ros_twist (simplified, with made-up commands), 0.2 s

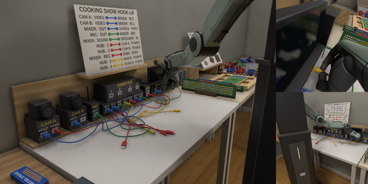R -19 -750 38, 25 -27 -93, -82 -57 -5, 0, tips 21 43 128, 25 67 131, 8 54 76, -14 52 67. Base. Camera 624 500 426, -33 -90 -27, -94 35 -1

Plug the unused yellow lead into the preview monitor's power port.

twist: {linear: {x: 0.000, y: 0.005, z: 0.000}, angular: {x: 0.00, y: 0.00, z: 0.00}}
gripper: {position: 0.000}
thumb: {thumb_x: -0.005, thumb_y: -0.025, thumb_z: 0.021}
index: {index_x: -0.006, index_y: 0.023, index_z: 0.024}
middle: {middle_x: 0.000, middle_y: 0.000, middle_z: 0.000}
ring: {ring_x: 0.000, ring_y: 0.000, ring_z: 0.000}
cmd_vel: {linear: {x: 0.000, y: 0.000}, angular: {z: 0.00}}
